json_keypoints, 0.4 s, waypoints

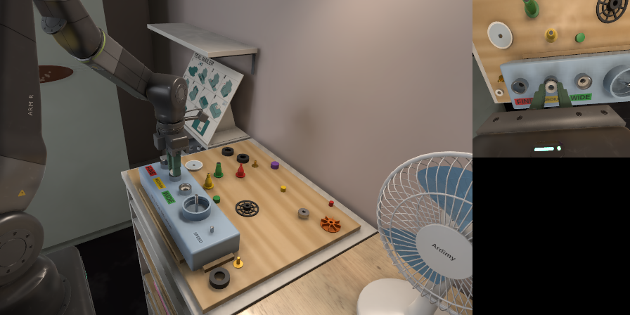R 447 188 992, 0 0 -100, 0 -100 0, 23. Base. Camera 200 -486 1464, 48 71 -52, 85 -53 5
{"arm": {"points": [446.8, 188.5, 1112.2, 446.7, 209.7, 992.1, 446.7, 166.6, 992.3]}, "base": [0.0, 0.0, 0.000]}

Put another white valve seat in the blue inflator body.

{"arm": {"points": [447.0, 188.8, 1106.8, 446.9, 205.3, 986.8, 446.9, 172.1, 986.9]}, "base": [0.3, -0.3, 0.000]}
